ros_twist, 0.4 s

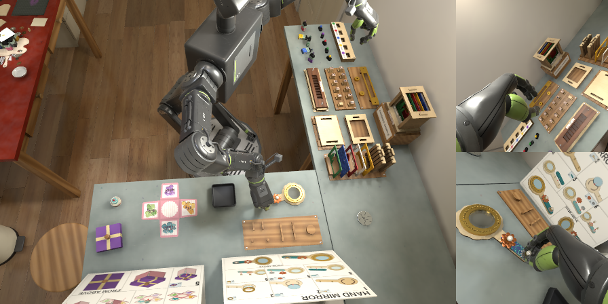R 403 -370 833, 0 1 -100, 82 -57 -1, 3, tips 15 36 125, 25 56 126, 6 52 125, -10 43 56, -22 42 51. L 441 292 1137, 0 0 -100, -98 -22 0, 20, tips 15 -29 125, 24 -65 125, 6 -64 125, -10 -40 66, -22 -39 59. Base. Camera 425 -718 1940, -20 38 -90, 87 49 1

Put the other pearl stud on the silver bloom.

right_twist: {linear: {x: 0.000, y: 0.001, z: -0.004}, angular: {x: 0.00, y: 0.00, z: 0.00}}
right_gripper: {position: 0.000}
right_thumb: {thumb_x: 0.002, thumb_y: 0.000, thumb_z: 0.000}
right_index: {index_x: 0.000, index_y: 0.000, index_z: 0.000}
right_middle: {middle_x: 0.000, middle_y: 0.000, middle_z: 0.000}
right_ring: {ring_x: 0.000, ring_y: 0.000, ring_z: 0.000}
right_little: {little_x: 0.000, little_y: 0.000, little_z: 0.000}
left_twist: {linear: {x: 0.000, y: 0.000, z: 0.000}, angular: {x: 0.00, y: 0.00, z: 0.00}}
left_gripper: {position: 0.020}
left_thumb: {thumb_x: 0.000, thumb_y: 0.000, thumb_z: 0.000}
left_index: {index_x: 0.000, index_y: 0.000, index_z: 0.000}
left_middle: {middle_x: 0.000, middle_y: 0.000, middle_z: 0.000}
left_ring: {ring_x: 0.000, ring_y: 0.000, ring_z: 0.000}
left_little: {little_x: 0.000, little_y: 0.000, little_z: 0.000}
cmd_vel: {linear: {x: 0.000, y: 0.000}, angular: {z: 0.000}}
